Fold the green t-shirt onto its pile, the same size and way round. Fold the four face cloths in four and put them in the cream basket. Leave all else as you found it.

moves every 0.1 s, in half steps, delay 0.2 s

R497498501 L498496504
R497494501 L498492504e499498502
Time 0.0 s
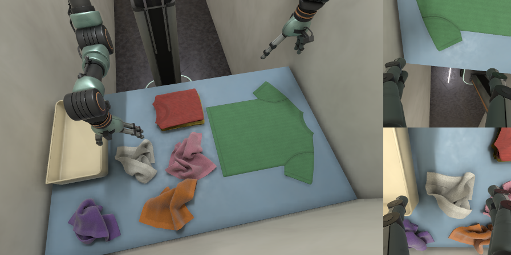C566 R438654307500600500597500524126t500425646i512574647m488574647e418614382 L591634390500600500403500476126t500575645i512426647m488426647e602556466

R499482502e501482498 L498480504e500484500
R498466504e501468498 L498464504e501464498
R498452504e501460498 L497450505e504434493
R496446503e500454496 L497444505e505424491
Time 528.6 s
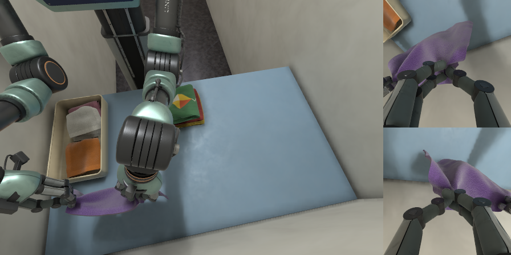C566 R427616253535592483585477548000t500500643i512500643m488508647e398601332 L469616257471593477590518460000t500506645i512491646m488493648e481601340

hold
hold
hold
hold
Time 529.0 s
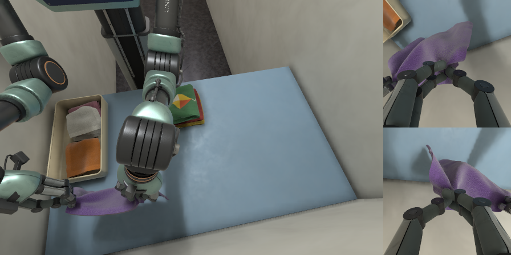C566 R427616253535592483585477548000t500500643i512500643m488508647e398601332 L469616257471593477590518460000t500506645i512491646m488493648e481601340

hold
hold
hold
hold
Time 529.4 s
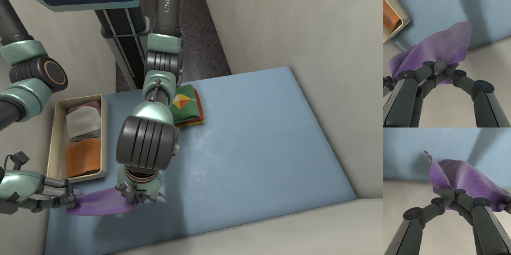C566 R427616253535592483585477548000t500500643i512500643m488508647e398601332 L469616257471593477590518460000t500506645i512491646m488493648e481601340

hold
hold
hold
hold
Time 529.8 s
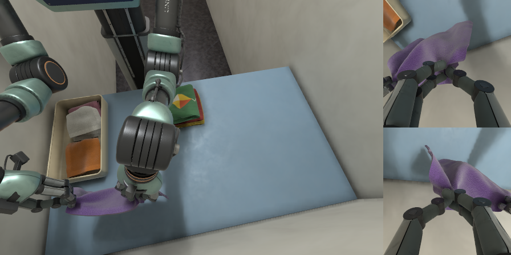C566 R427616253535592483585477548000t500500643i512500643m488508647e398601332 L469616257471593477590518460000t500506645i512491646m488493648e481601340

hold
hold
hold
hold
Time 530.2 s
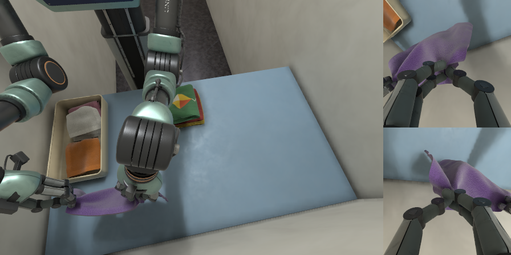C566 R427616253535592483585477548000t500500643i512500643m488508647e398601332 L469616257471593477590518460000t500506645i512491646m488493648e481601340

hold
hold
hold
hold
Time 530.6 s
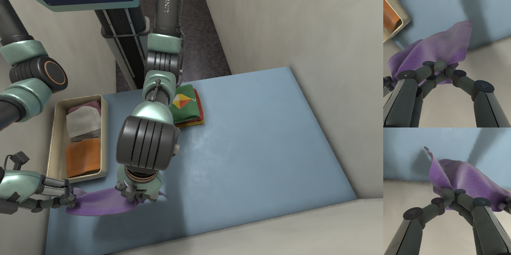C566 R427616253535592483585477548000t500500643i512500643m488508647e398601332 L469616257471593477590518460000t500506645i512491646m488493648e481601340

hold
hold
B501502502
B505511509
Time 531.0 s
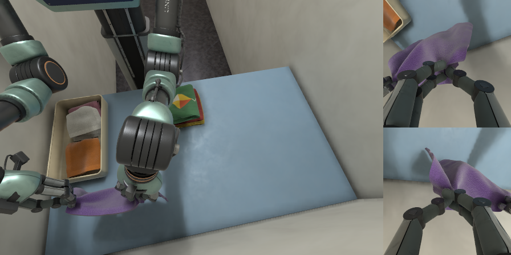C566 R427616253535592483585477548000t500500643i512500643m488508647e398601332 L469616257471593477590518460000t500506645i512491646m488493648e481601340

B510525520
R509498500 B514536529
B515538531
B512530524
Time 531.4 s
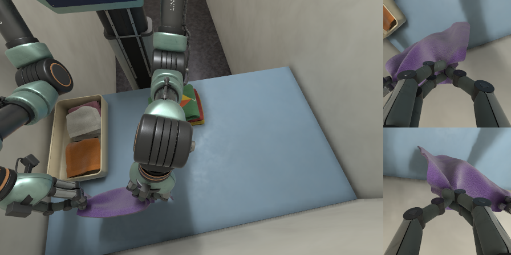C566 R438616251536592484582476551000t500500643i512500643m488508647e404601330 L479616257473593475591517463000t500506645i512491646m488493648e488601340

B505514512
hold
hold
hold
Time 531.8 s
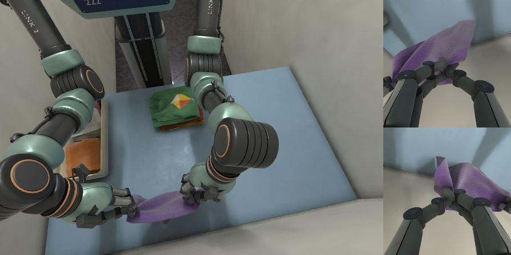C566 R463617248535593487580478556000t500500643i512500643m488508647e423601325 L504617256472592474593519469000t500506645i512491646m488493648e505601340

hold
hold
hold
hold
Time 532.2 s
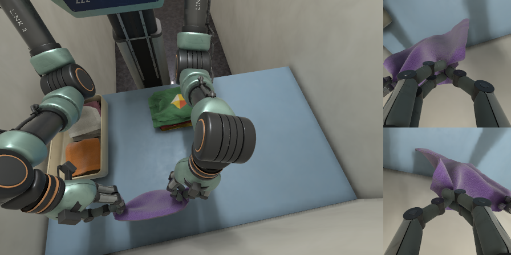C566 R457616249537592486580477556000t500500643i512500643m488508647e421601325 L498616257474593474593518469000t500506645i512491646m488493648e504601341

hold
hold
hold
hold
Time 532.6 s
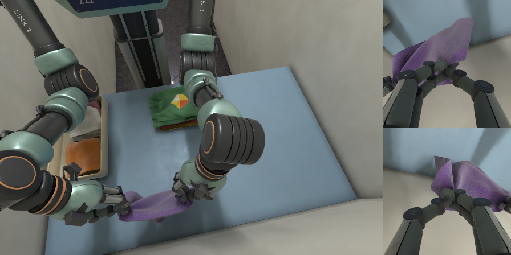C566 R459616249536592486580477556000t500500643i512500643m488508647e422601325 L500616257473593474593518469000t500506645i512491646m488493648e504601341

hold
hold
hold
hold
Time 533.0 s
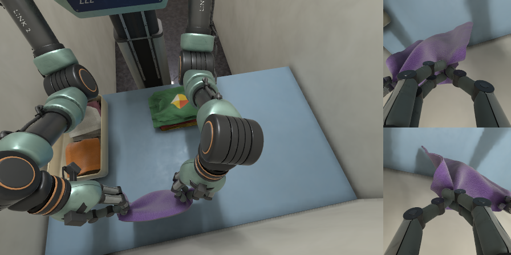C566 R459616249536592486580477556000t500500643i512500643m488508647e422601325 L500616257473593474593518469000t500506645i512491646m488493648e504601341

hold
hold
hold
hold
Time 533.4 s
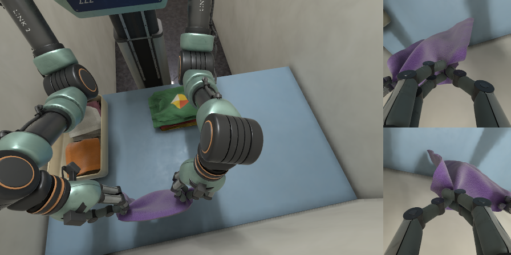C566 R458616249536592486580477556000t500500643i512500643m488508647e422601325 L500616257473593474593518469000t500506645i512491646m488493648e504601341

hold
hold
hold
hold
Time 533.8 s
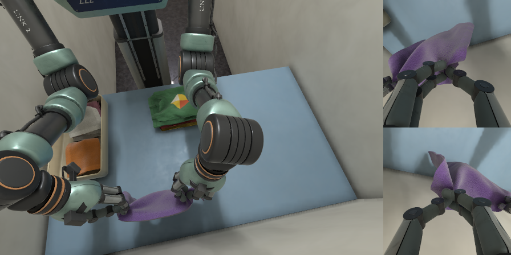C566 R458616249536592486580477556000t500500643i512500643m488508647e422601325 L500616257473593474593518469000t500506645i512491646m488493648e504601341

hold
hold
hold
hold
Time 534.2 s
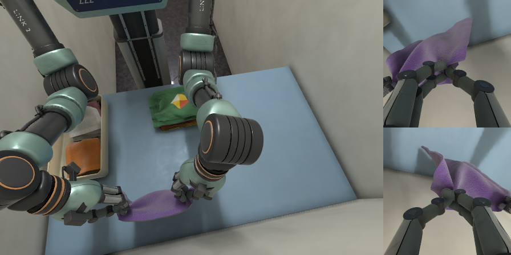C566 R458616249536592486580477556000t500500643i512500643m488508647e422601325 L500616257473593474593518469000t500506645i512491646m488493648e504601341

hold
hold
hold
hold
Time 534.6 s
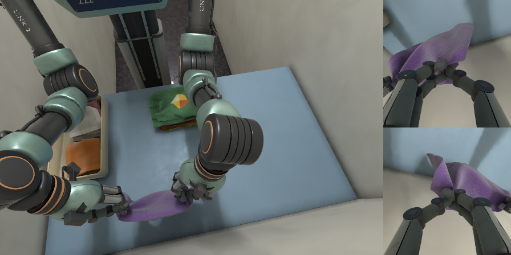C566 R458616249536592486580477556000t500500643i512500643m488508647e422601325 L500616257473593474593518469000t500506645i512491646m488493648e504601341

hold
hold
hold
hold
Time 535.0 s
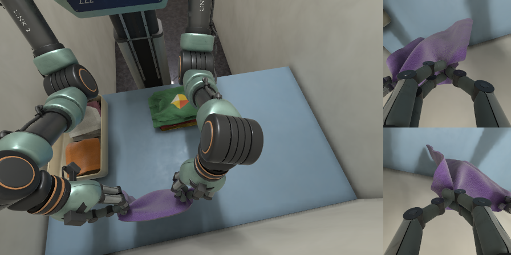C566 R458616249536592486580477556000t500500643i512500643m488508647e422601325 L500616257473593474593518469000t500506645i512491646m488493648e504601341

hold
hold
hold
hold
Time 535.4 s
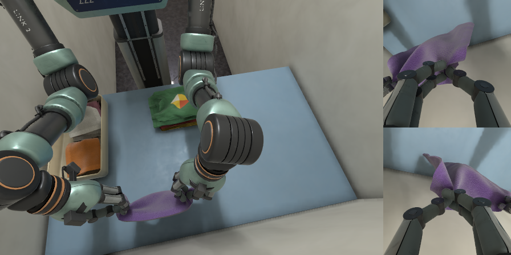C566 R458616249536592486580477556000t500500643i512500643m488508647e422601325 L500616257473593474593518469000t500506645i512491646m488493648e504601341

hold
hold
hold
hold
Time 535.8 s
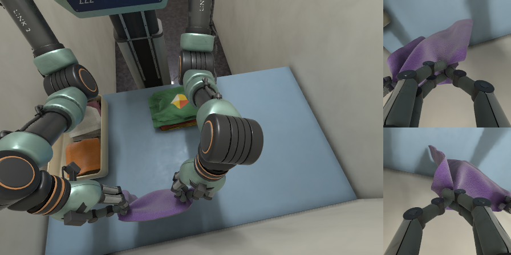C566 R458616249536592486580477556000t500500643i512500643m488508647e422601325 L500616257473593474593518469000t500506645i512491646m488493648e504601341

hold
hold
hold
hold
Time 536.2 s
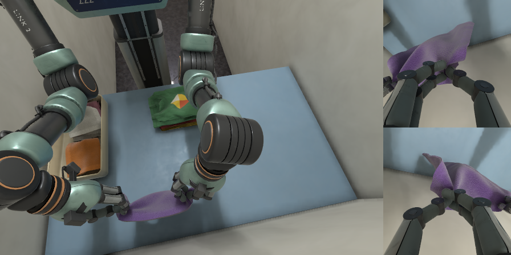C566 R458616249536592486580477556000t500500643i512500643m488508647e422601325 L500616257473593474593518469000t500506645i512491646m488493648e504601341

hold
hold
hold
hold
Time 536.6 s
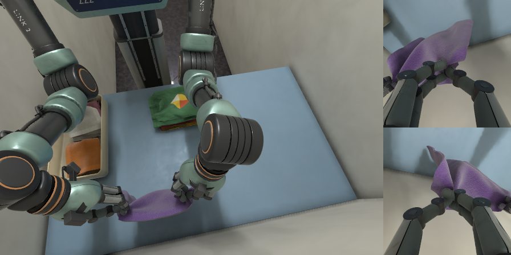C566 R458616249536592486580477556000t500500643i512500643m488508647e422601325 L500616257473593474593518469000t500506645i512491646m488493648e504601341

hold
hold
hold
hold
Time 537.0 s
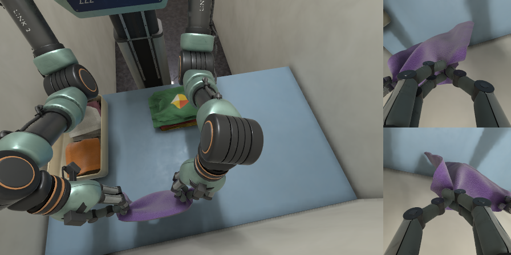C566 R458616249536592486580477556000t500500643i512500643m488508647e422601325 L500616257473593474593518469000t500506645i512491646m488493648e504601341

hold
hold
hold
hold
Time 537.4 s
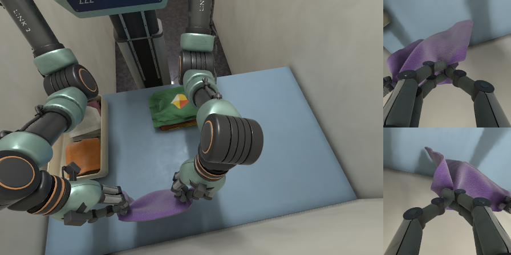C566 R458616249536592486580477556000t500500643i512500643m488508647e422601325 L500616257473593474593518469000t500506645i512491646m488493648e504601341

hold
hold
hold
hold
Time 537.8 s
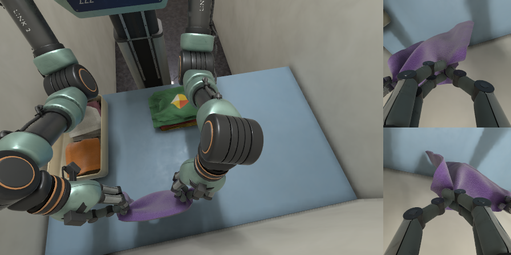C566 R458616249536592486580477556000t500500643i512500643m488508647e422601325 L500616257473593474593518469000t500506645i512491646m488493648e504601341

hold
hold
hold
hold
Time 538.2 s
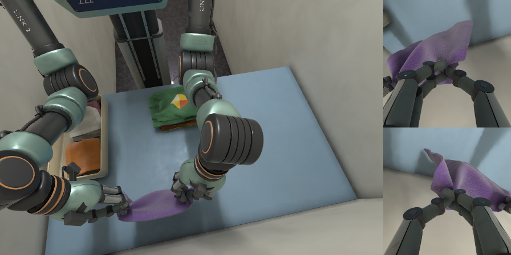C566 R458616249536592486580477556000t500500643i512500643m488508647e422601325 L500616257473593474593518469000t500506645i512491646m488493648e504601341

hold
hold
hold
hold
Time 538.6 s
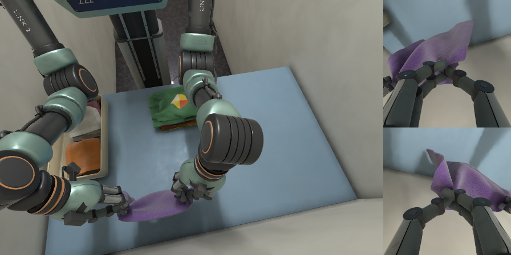C566 R458616249536592486580477556000t500500643i512500643m488508647e422601325 L500616257473593474593518469000t500506645i512491646m488493648e504601341

hold
hold
hold
hold
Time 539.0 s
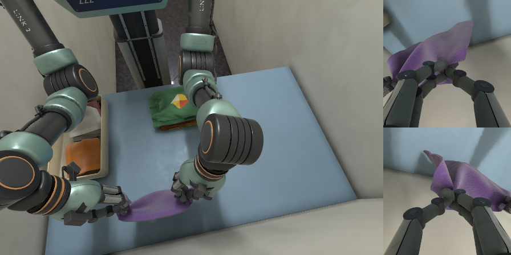C566 R458616249536592486580477556000t500500643i512500643m488508647e422601325 L500616257473593474593518469000t500506645i512491646m488493648e504601341

hold
hold
hold
hold
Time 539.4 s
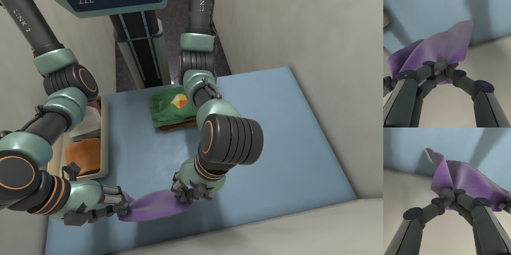C566 R458616249536592486580477556000t500500643i512500643m488508647e422601325 L500616257473593474593518469000t500506645i512491646m488493648e504601341

hold
hold
hold
hold
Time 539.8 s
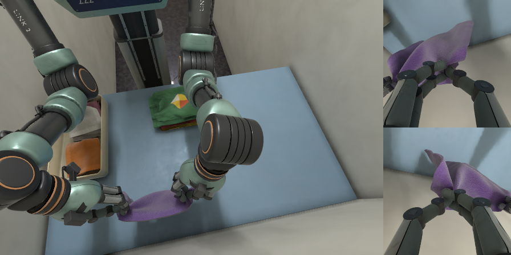C566 R458616249536592486580477556000t500500643i512500643m488508647e422601325 L500616257473593474593518469000t500506645i512491646m488493648e504601341

hold
hold
hold
hold
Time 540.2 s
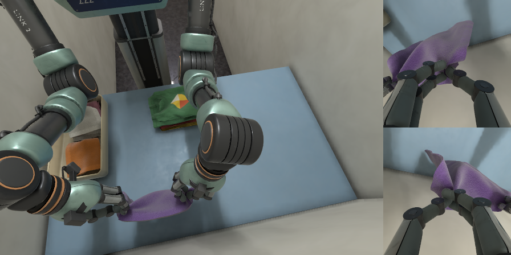C566 R458616249536592486580477556000t500500643i512500643m488508647e422601325 L500616257473593474593518469000t500506645i512491646m488493648e504601341

R498504504502500501500 L500504504
R499512506506500501500 L499512506503500499500
R499516506506498501500 L499516506504500497500
R499516506506498501500 L498516508
